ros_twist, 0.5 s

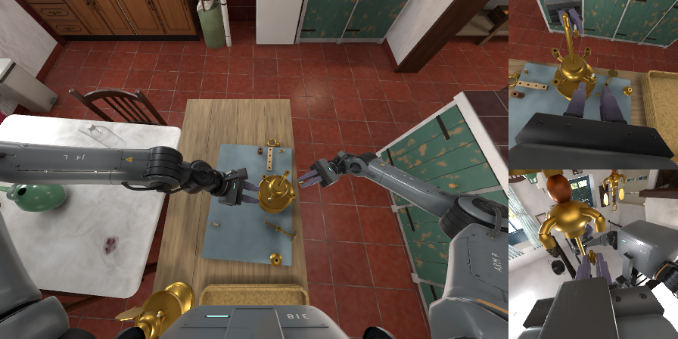R 393 -175 281, -41 88 22, -90 -43 1, 14. L 341 -2 303, -6 -70 -71, -100 9 -1, 29. Base. Head 0 69. Camera 216 0 853, 36 0 -93, 0 -100 0

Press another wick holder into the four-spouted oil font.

right_twist: {linear: {x: -0.060, y: 0.035, z: -0.014}, angular: {x: 0.03, y: 0.00, z: 0.02}}
right_gripper: {position: 0.000}
left_twist: {linear: {x: 0.000, y: 0.000, z: 0.000}, angular: {x: 0.00, y: 0.00, z: 0.00}}
left_gripper: {position: 0.029}
cmd_vel: {linear: {x: 0.000, y: 0.000}, angular: {z: 0.000}}
head: {pan: 0.00, tilt: 0.00}
